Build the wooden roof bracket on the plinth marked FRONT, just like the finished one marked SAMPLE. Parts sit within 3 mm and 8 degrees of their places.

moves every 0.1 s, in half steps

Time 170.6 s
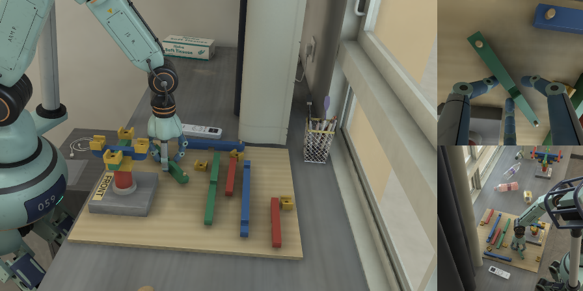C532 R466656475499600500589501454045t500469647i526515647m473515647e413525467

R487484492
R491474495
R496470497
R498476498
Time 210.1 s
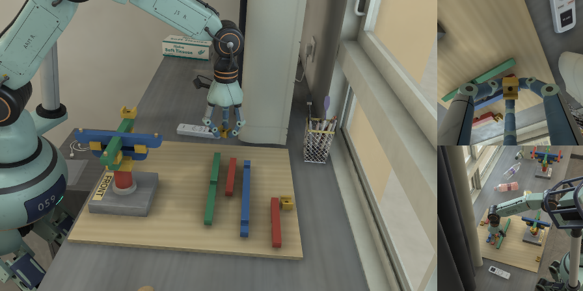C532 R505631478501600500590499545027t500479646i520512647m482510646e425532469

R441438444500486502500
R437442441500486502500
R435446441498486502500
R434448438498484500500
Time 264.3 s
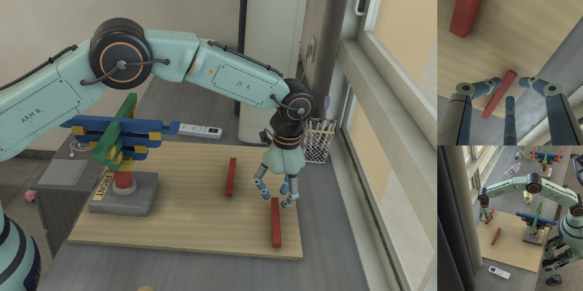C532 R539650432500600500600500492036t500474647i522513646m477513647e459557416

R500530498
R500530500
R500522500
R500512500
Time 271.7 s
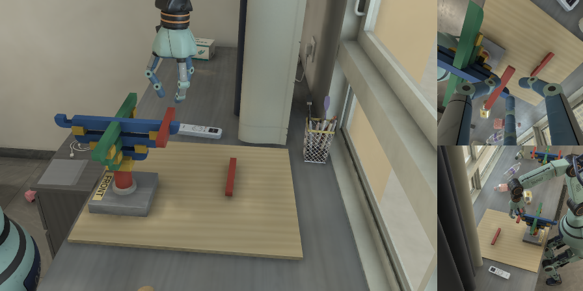C532 R477593455495600496600504493036t500473647i522513646m478513646e407517410

R534494519500502498500
R543526524i501500500m499500500
R551548527502502498500
R553564527502502498500
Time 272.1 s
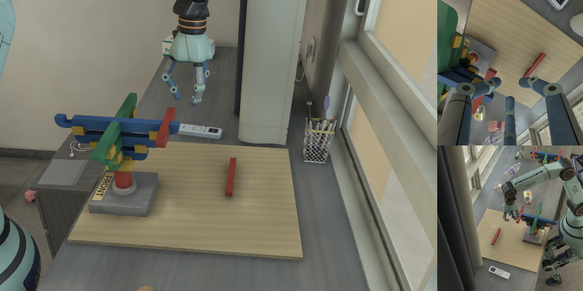C532 R487600460496600496600504492036t500473647i522513646m477513646e415521415

R553572527503502496500
R553578527
R551578525503500496500
R549580525503502496500
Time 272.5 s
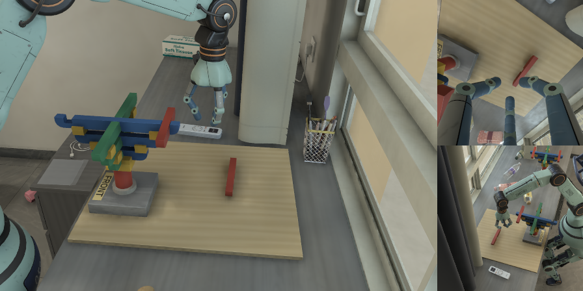C532 R498617466497600497600503491037t500473647i523513646m477513646e427528422

R547580525503502496500
R545580524
R545580522503500496500
R542576520503502496500
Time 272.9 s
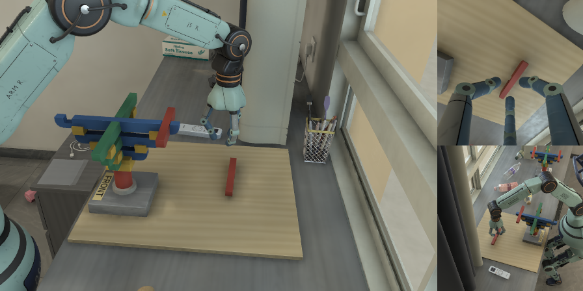C532 R508634471498600498599501490037t500473647i523513646m477513646e438539429

R536570517503502496500
R528560516
R522550513
R515536508
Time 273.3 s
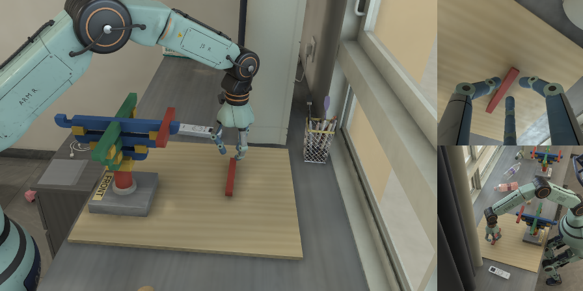C532 R514646474499600499599501489037t500473647i523513646m477513646e445548433

R508524503
R504512501
R502506500
hold
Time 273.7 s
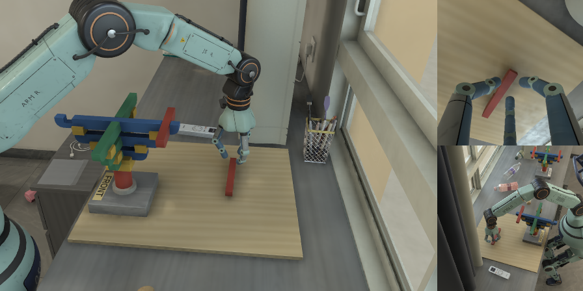C532 R514649474500600499599500489037t500473647i523513646m477513646e447550434

hold
hold
R500510500502502498500
R502522500
R502528500
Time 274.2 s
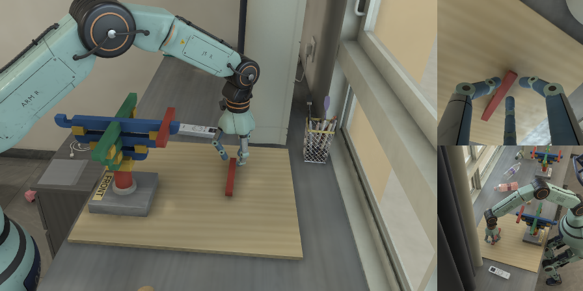C532 R515651474501600500599500488037t500473647i523513646m477513646e447550434

R502530500
R500522500
R500512500
hold
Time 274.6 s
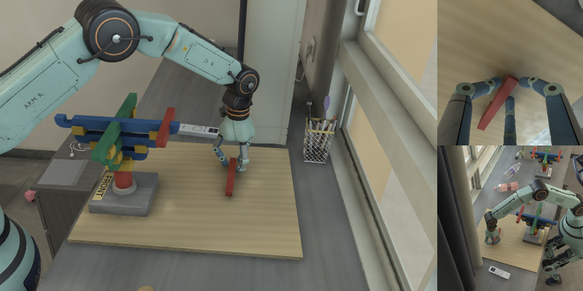C532 R515656474500600500599500488037t500473647i523513646m477513646e448552434

hold
hold
Rt500512500i490494500m510495500
hold
Rt500506500i495497500m505497500
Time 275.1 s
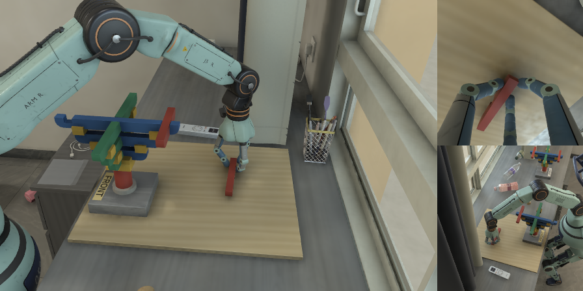C532 R515656474501600500599500488025t500480648i517511647m483511647e448552434

Rt500509495i490493494m510493494
Rt500521487i477485483m522485483
Rt500528482i471481476m529481476
R500490500t500530480i475480478m525480478
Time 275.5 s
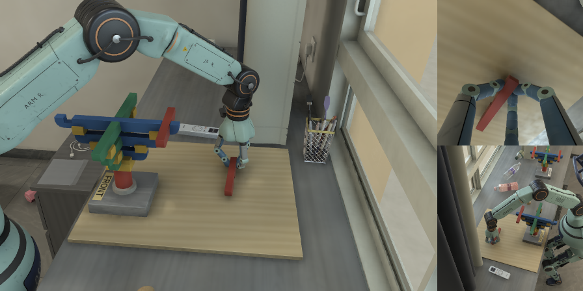C532 R515656474501600500599500488011t500481646i505510641m494510641e448552434

R500474500t500532478i482479481m519479481
R500448500t500530480i477480478m523481478
R498420500i477480477
R496402499m523480477
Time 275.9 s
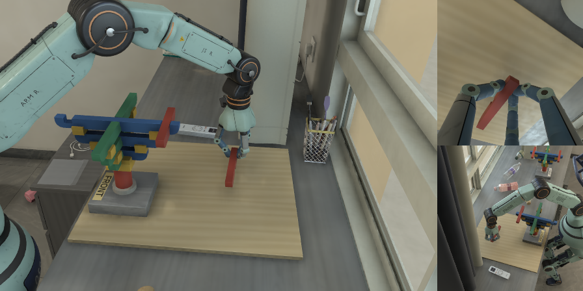C532 R515645474501600500599499488011t500482645i505510641m494510641e445548433

R492394499t500529481
R490394499
R486396496
R480396495
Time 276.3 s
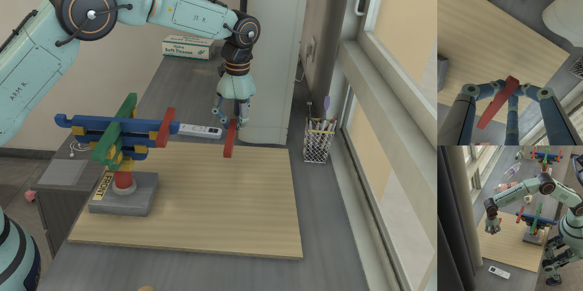C532 R513622474501600501599499488011t500482645i505510641m494510641e439540429

R473400494
R463404493
R453410492498498502500
R439418490497498504500
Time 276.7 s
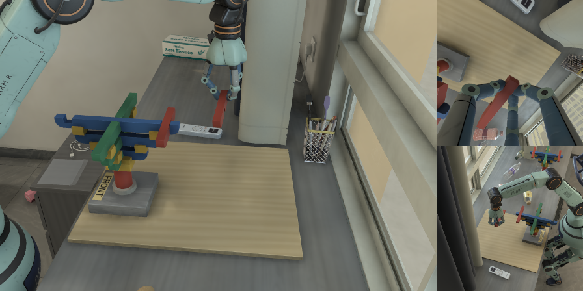C532 R505601472501600500599499489011t500482645i505510641m494510641e431532425

R425430488
R415446486
R407458485497500504500
R399470484
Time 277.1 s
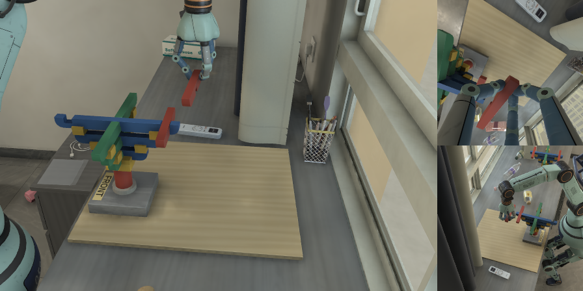C532 R487589469500600499599500489011t500482645i505510641m494510641e417522418

R399482484497498504500
R397490482
R394496481
R394502481497498504500
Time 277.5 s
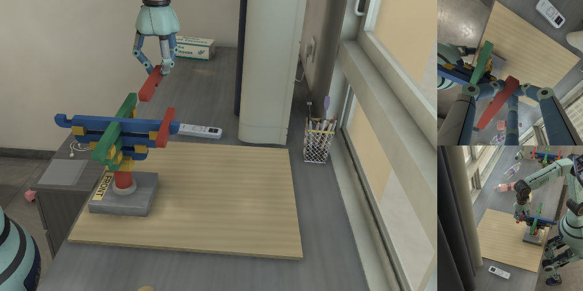C532 R464586465499600498600501490011t500482645i505510641m494510641e402515407

R395506484
R397510484
R395512484499500504500
R397514484497500506500
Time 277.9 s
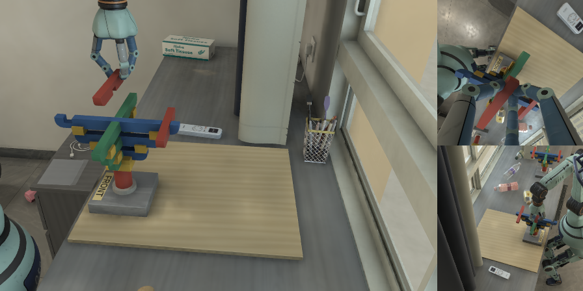C532 R442587462498600497600502491011t500482645i505510641m494510641e391513394

R405516485
R419520487499498504500
R433522489
R454522494
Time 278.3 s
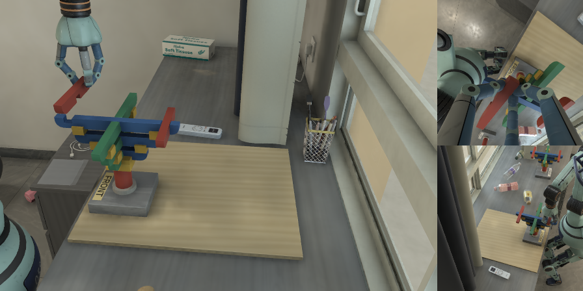C532 R424591459497600496600503492011t500482645i505510641m494510641e387514384

R474522498
R488516500
R496510499
R498504500500500502500
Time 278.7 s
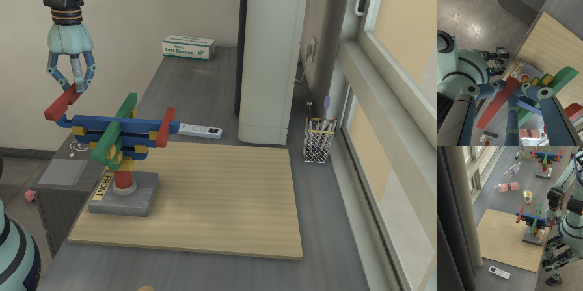C532 R420595458496600496600504492011t500482645i505510641m494510641e388514383

hold
hold
hold
R502510500498498500500
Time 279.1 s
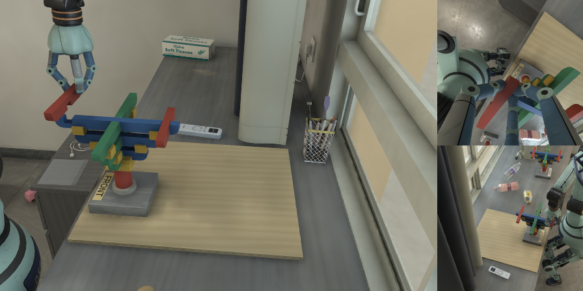C532 R420595458495600496600504492011t500482645i505510641m494510641e388514383

R502522500498496502500
R500524500500496502500
R500522498
R500518498500498500500
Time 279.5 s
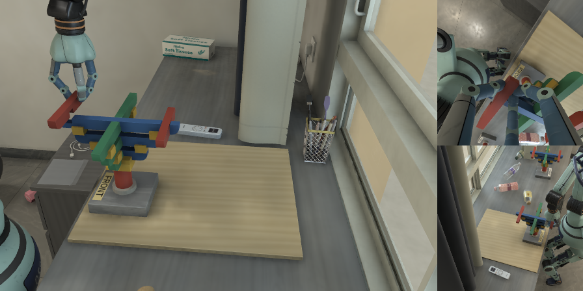C532 R420600458495600495600505495011t500482645i505510641m494510641e388514385

R500516500
R500516502
R500518500
R500522500
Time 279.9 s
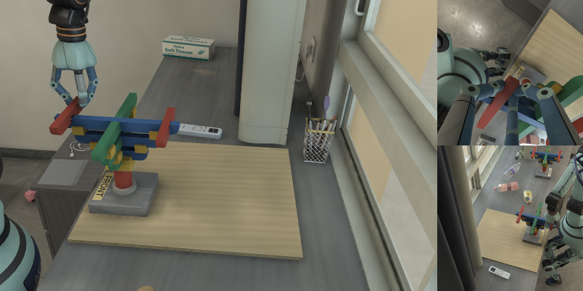C532 R420604458495600495600505495011t500482645i505510641m494510641e389514386

R500522500
R500514500
R500508500
R500504500
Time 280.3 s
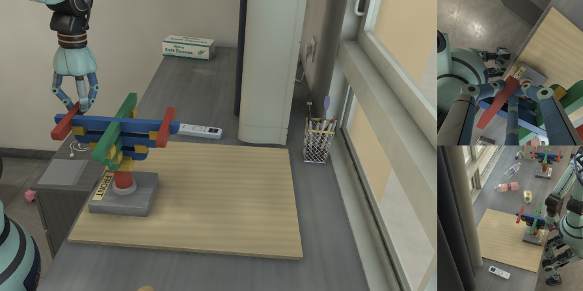C532 R420607458495600495600505495011t500482645i505510641m494510641e389513387

hold
hold
Rt500523487i482485484m519485484
R500498500t500508497i493494496m507494496
Rt500499500i501500500m499500500
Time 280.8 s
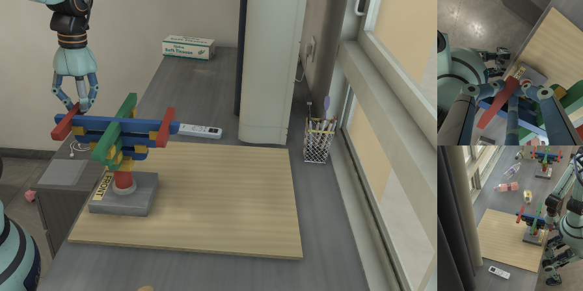C532 R420607458495600495600505495012t500481646i505510642m494510642e389513387

R502496500t500497500i503501500m497501500
R502496500t500496499i504502500m496502500
R502496500t500494500i510502503m491502503
R500494500t500494500i513502504m488502504
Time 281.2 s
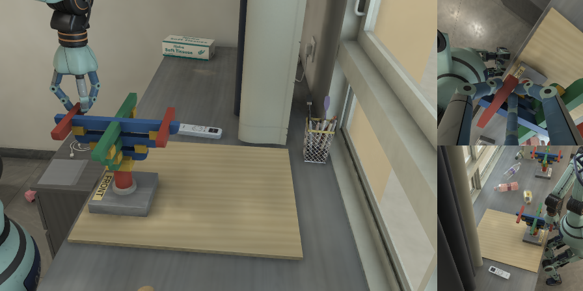C532 R420606458495600495600505495023t500476646i512512643m488512643e389513387

R500486500t500497501i512501504m489501504
R500470500m493501502
R500452498502500498500i504500501m496501501
R498438498505500495500
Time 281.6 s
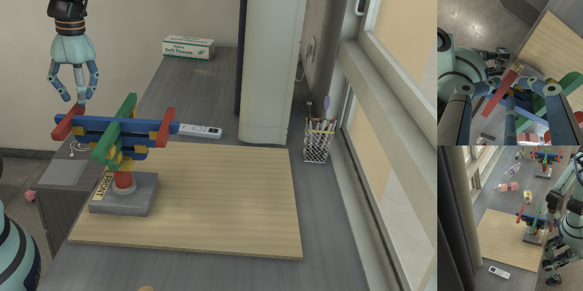C532 R420598458496600496600504495035t500474647i521513646m479513646e388514384

R496432497505500493500i502500501m498500501
R498452500505500497500
R500472500502500498500
R500480500502500498500
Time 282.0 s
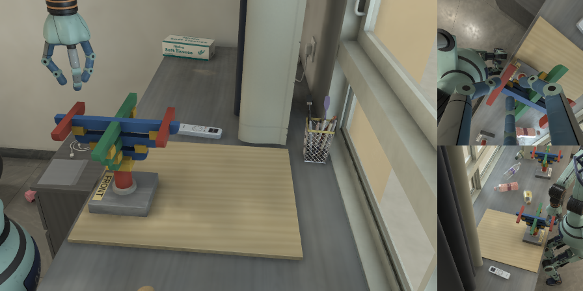C532 R420589458499600499600501495037t500474647i523513647m477513647e386515379

R498480500
R498486500500500498500
R500494502500500498500
hold
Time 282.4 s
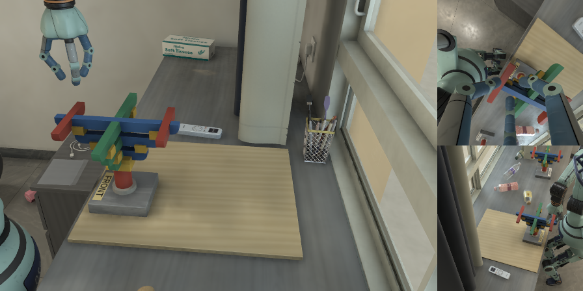C532 R420586458500600500600500495037t500474647i523513647m477513647e386515378

hold
hold
hold
hold
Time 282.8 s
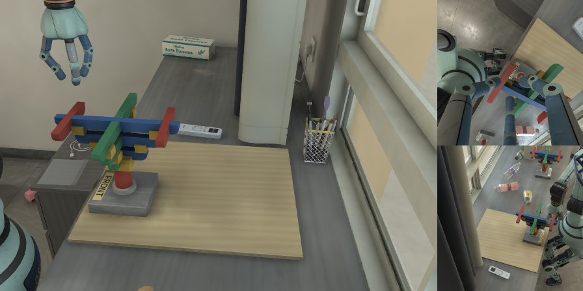C532 R420586458500600500600500495037t500474647i523513647m477513647e386515378

hold
hold
hold
hold
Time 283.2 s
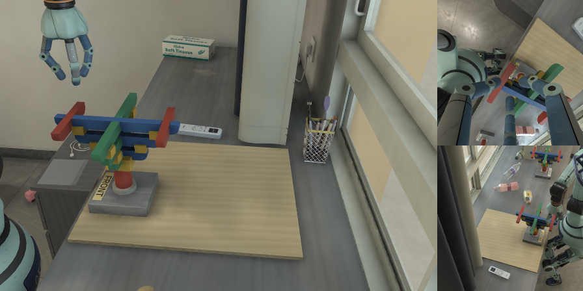C532 R420586458500600500600500495037t500474647i523513647m477513647e386515378

done
